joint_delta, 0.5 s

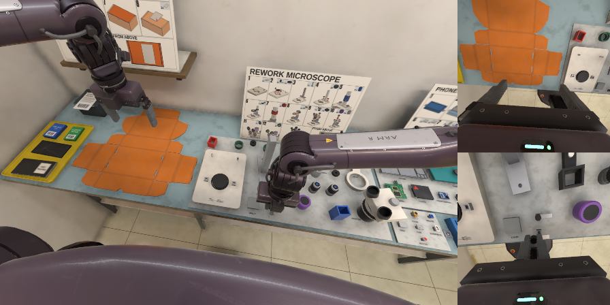R joints 90 29 -115 116 -67 -11 -5, 353 -88 64, 0 1 -100, 0 -100 -1, 12. L joints 138 55 -139 101 -78 23 -53, 473 352 265, 0 0 -100, -1 -100 0, 110. Torso joints 726. Base. Camera 126 12 666, 56 9 -82, 16 -99 0

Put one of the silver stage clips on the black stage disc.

R507294555323465587546488 L500500500501500499501500 B500500500
